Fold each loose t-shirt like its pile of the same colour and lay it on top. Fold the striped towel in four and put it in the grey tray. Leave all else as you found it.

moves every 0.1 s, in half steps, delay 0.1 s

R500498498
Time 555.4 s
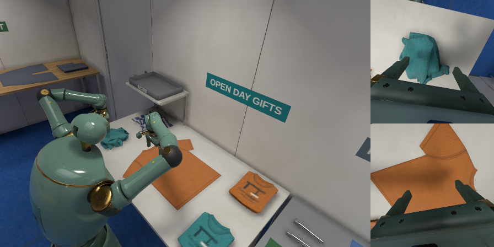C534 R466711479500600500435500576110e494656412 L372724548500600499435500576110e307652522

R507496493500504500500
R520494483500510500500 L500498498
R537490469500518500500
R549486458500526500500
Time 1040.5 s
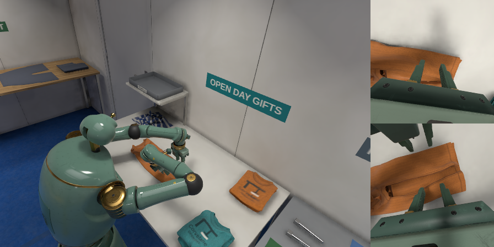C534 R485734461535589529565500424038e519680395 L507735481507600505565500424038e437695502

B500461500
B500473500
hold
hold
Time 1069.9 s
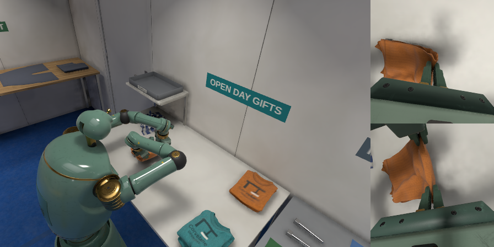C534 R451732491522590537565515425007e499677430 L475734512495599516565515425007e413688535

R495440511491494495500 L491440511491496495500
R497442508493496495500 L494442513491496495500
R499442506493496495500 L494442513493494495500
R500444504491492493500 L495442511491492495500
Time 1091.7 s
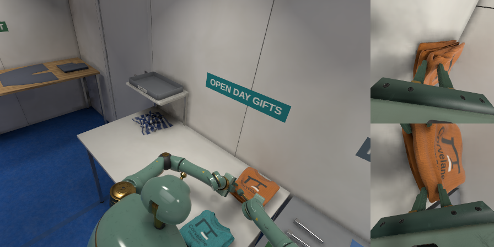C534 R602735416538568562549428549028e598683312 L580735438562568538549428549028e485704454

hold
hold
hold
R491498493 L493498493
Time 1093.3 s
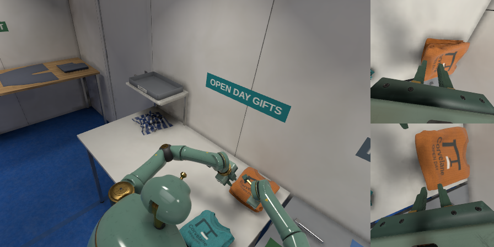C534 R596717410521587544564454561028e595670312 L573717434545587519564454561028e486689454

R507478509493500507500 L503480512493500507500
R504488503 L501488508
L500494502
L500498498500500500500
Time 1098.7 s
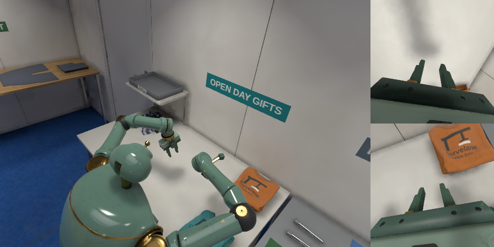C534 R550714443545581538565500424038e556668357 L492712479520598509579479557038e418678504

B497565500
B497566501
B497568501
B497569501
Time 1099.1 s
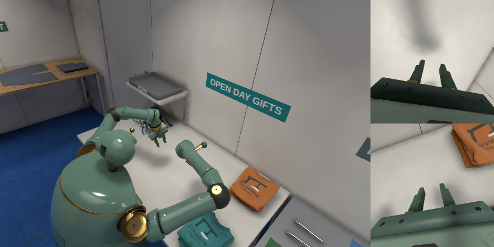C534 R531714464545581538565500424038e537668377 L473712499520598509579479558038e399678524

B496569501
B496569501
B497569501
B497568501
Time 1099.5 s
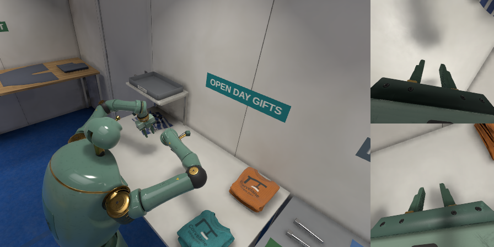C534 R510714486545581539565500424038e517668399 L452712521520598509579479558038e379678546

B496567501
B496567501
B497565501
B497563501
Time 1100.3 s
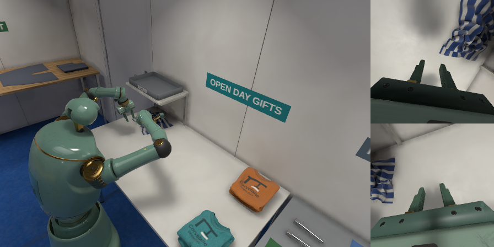C534 R472714527545581539565500424038e479668440 L414712562520598509578479558038e340678586

B498549501
B497545500
B498542500
B498538501
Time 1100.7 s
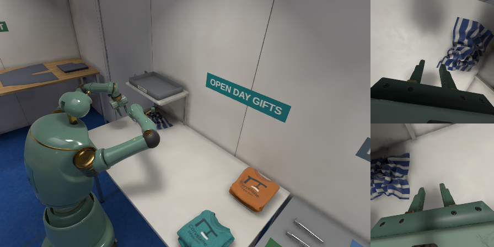C534 R457714543545581539566500424038e465668456 L399712578520598509578479558038e325678602

B498534501
B499529500
B499525500
B499521500
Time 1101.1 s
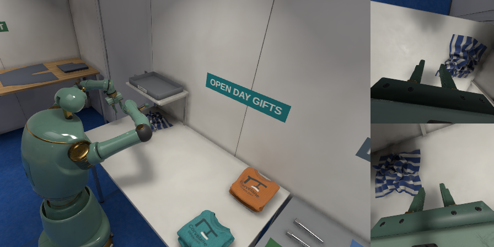C534 R446714554545581539566500425038e455668467 L388712589520598509578479559038e315678613

B499516500
B499511501
hold
B500501500
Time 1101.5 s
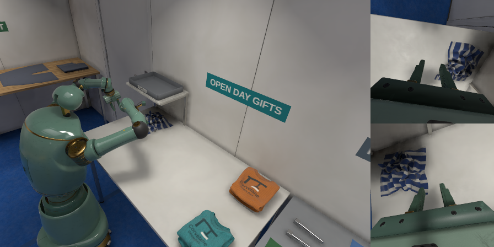C534 R441714559545581539566500425038e449668473 L383712594520598509578479559038e309678618

hold
hold
hold
R496504499496494499500 L503504506
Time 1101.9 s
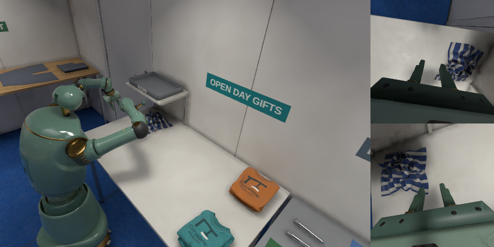C534 R441714559545581539566500425038e449668473 L383712594520598509578479559038e309678618

R494508499492488497503 L507512511502498498503
R490514501488482497500 L512520519504498498500
R488518503483478496495 L517524522505498495495
R488520503481474496500 L519528526505498495500
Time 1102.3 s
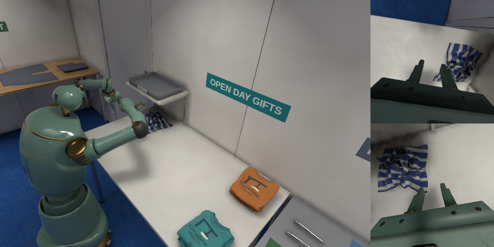C534 R440716559543582538572495430041e449668473 L385715596521597510577477559041e310680619

R488522503479470495494 L520528528505498495494
R488522503479470495500 L520526528505496495504
R489520505479470495500 L519524526505496495500
R489520507479470496500 L519524524505498495500
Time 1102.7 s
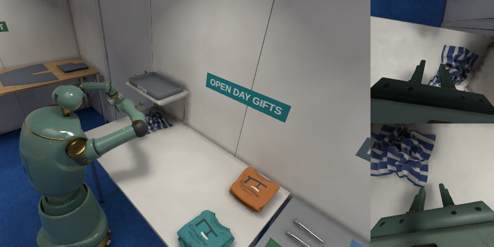C534 R438720560539586534584483448035e448668476 L389721602524596514576473559035e311686619

R489520507481470496500 L519524524505498495500
R491520509483468496500 L519522522505498495500
R493520511485468496500 L519518520504498498500
R494520513485468496500 L517516520504498498500
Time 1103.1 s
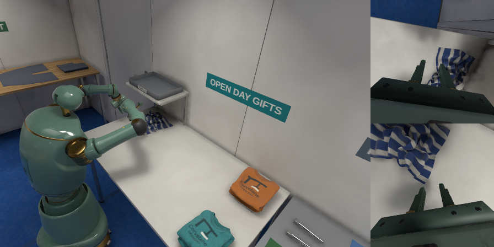C534 R436725562534589529592474472035e447668480 L393727607526595518574468560035e312690619

R496518517483466496500 L517516520504498498500
R498516518483466496500 L517516520504498498500
R498518516485468496500 L517518520504498498500
R500518516485468496500 L519518520504498498500
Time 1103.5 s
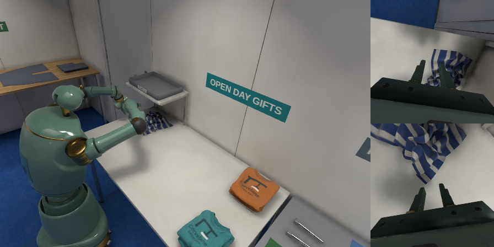C534 R435729566530592526595469499035e445670484 L397731612527594521573466560035e314694619

R500518518485468496500 L521518520504498498500
R502520518486468498500 L521518520504498498500
R504522518486466498500 L521520520
R506522519488468497500 L522520517
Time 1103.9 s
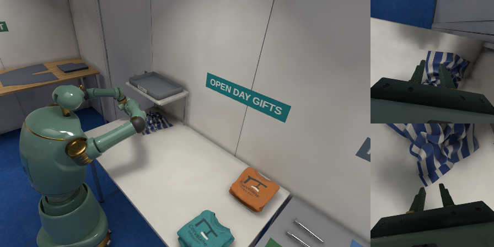C534 R435734570526594523591468525035e443671489 L402735617528593524571464560035e317697618

R506520519488472497500 L520518518
R506516515490478499500 L516516514
R505512511494482499500 L511512511
hold
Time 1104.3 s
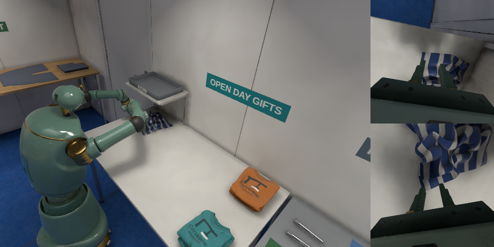C534 R437738574523595519583471547035e441674494 L406740620528593524571463560035e320700617

L502500500
hold
hold
hold
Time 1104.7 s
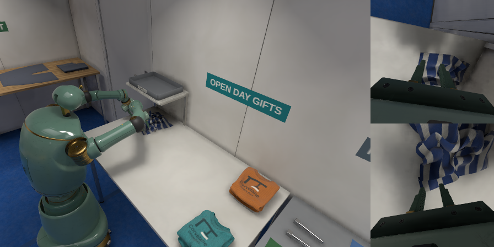C534 R437739575523596519581471550035e440674494 L407740621528593524571463560035e321700617

hold
R498498500
hold
L498498500
hold
L498498498
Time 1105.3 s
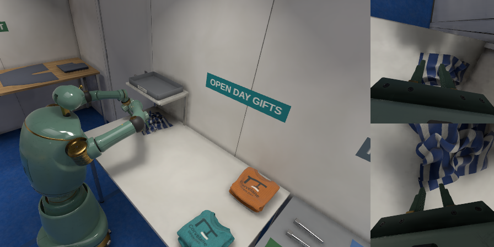C534 R437739575523596519581471550035e440674494 L407740621528593524571463560035e321700617

hold
R500504498 L500504500
R503512494 L501510506
R505520491 L501516508500498498500
R505522491 L501518508
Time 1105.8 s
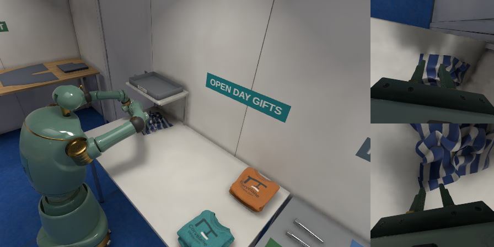C534 R438741574523596519581471550035e441675494 L407742622528593524571463560035e321701617

R505516493 L501514506
R503506496500498500500
hold
hold
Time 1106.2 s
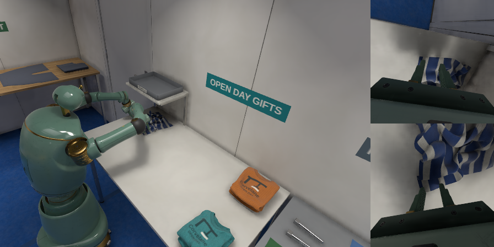C534 R439744573522596519581471551035e442677493 L407745623529593524570462560035e320703617

L498498500
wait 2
R500504500 L500504498
R500510500500502500500 L500508500
R500512498 L500510500
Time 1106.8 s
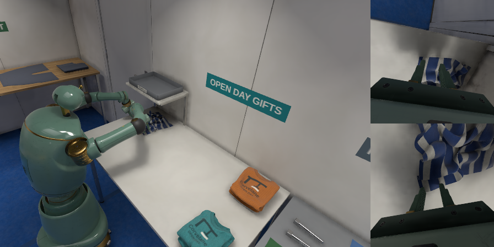C534 R439744573522596519581471551035e442677493 L407745623529593524570462560035e320703617

R500510498 L500510500
R500510498 L500510498502502500500
R500510500 L500508500
L498506500
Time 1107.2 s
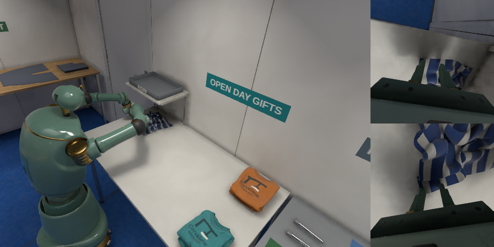C534 R439747573522596519581471550035e442678493 L407747623529593524571462560035e320704616

R500498498 L500498498
L500496498
R498500500
R498500500
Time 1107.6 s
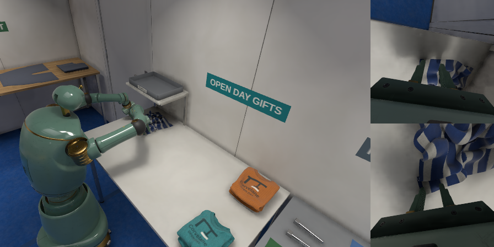C534 R439747573522596519581471550035e442679493 L407748623529592525571462559035e320705616

hold
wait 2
L498500500498500502500
L498502500
R500502500
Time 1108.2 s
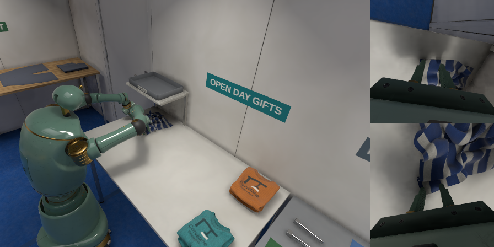C534 R439747573522596519581471550035e442679494 L407748623528593524571463560035e320705616

L500502498500498500500
R494502497 L493502493
R489502491500498500500 L484504488
R486502488498498502500 L478504483498500502500
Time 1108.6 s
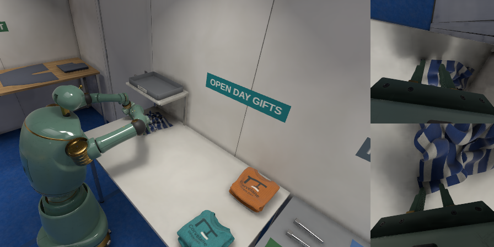C534 R439747573522596519581471550034e442679494 L407749623528593524571463560035e320705616

R486502488495498505500 L478504483495500507500
R487504490493498507500 L480504482491500509500
R485504490491498509500 L479506480489500511500
R484504488489498511500 L479508480488502514500
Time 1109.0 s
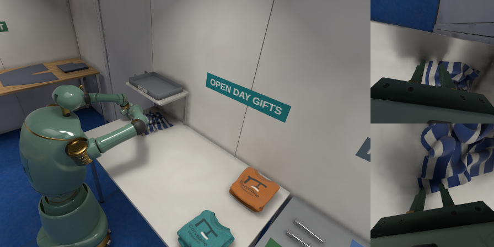C534 R436748571519597516582475552035e442678493 L402750619524595521572468562034e318704617

R487504490489498511500 L479506480488502516500
R487502490491498511500 L477506481486500516500
R484502488491498511500 L475506481488500516500
R484502488491498511500 L475504481488500516500
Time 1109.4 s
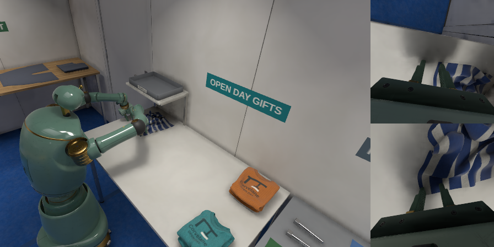C534 R433748569511599509582486555035e442679494 L398750616515598512575481564034e319703617

R487502490491496511500 L477504479488500514500
R487502490491498511500 L479504480488500514500
R485502490491498509500 L479504480488500514500
R489502493493498507500 L484502488491500511500
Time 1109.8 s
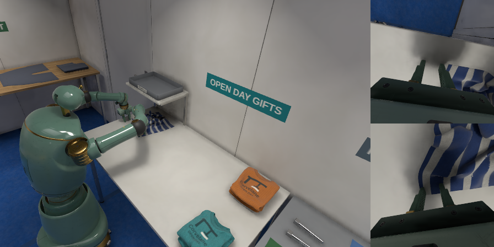C534 R430749566503600503582496557035e442680495 L393751612504600504576494565034e320701617

R496500497
hold
hold
L504488503503500496500
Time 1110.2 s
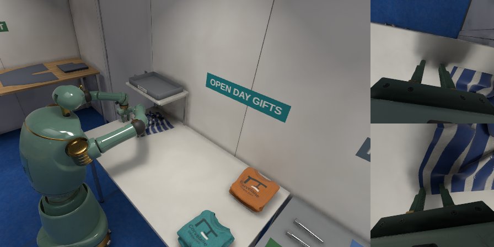C534 R429749566499600500582501558035e441680495 L392752610499600500576501565034e320700617

L511478507509500489500
L520470516514500482500
L527468523518500480500
L536474530519500477500
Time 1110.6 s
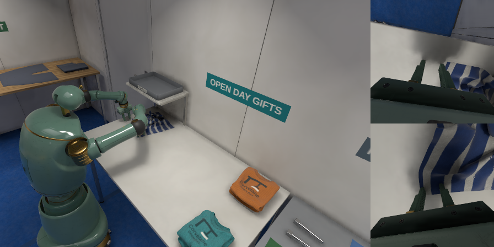C534 R429749566500600500582501558035e441680495 L395747613508599507576489565035e319699617

L543482535519500477500
L543492537518500480500
L538500534516500482500
L527510525512500484500
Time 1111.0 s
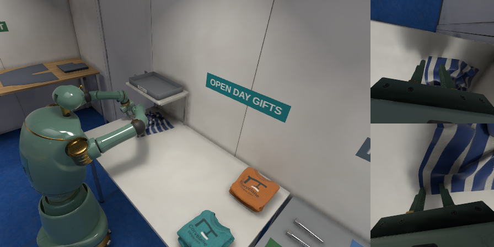C534 R429749566500600500582501558035e441680495 L404744620523595520573470561035e320701617

L518514514509500489500
L509510507
L502502502
hold
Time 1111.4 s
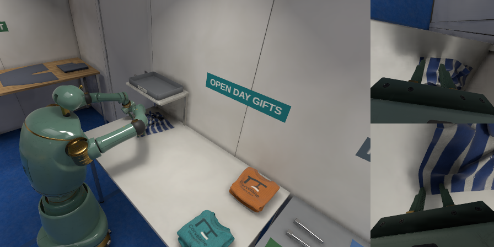C534 R429749566500600500582501558035e441680495 L407747623529593524571462560035e320704616

hold
hold
L500504498
L500510498
L500512500
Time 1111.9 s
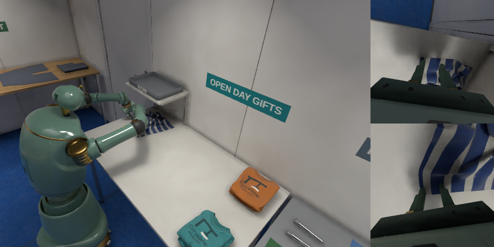C534 R429749566500600500582501558035e441680495 L407747623529592524571462560035e320704616

L500510500
L500510498
L500498500
L500498500
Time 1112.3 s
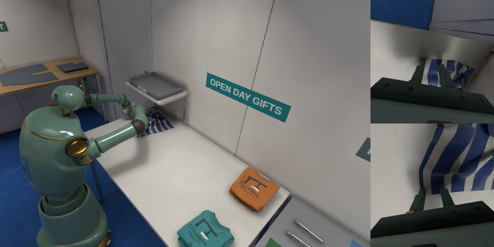C534 R429749566500600500582501558035e441680495 L407749623529592525571462560034e320706616

hold
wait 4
L498500498
L498502498498500502500
L493504495
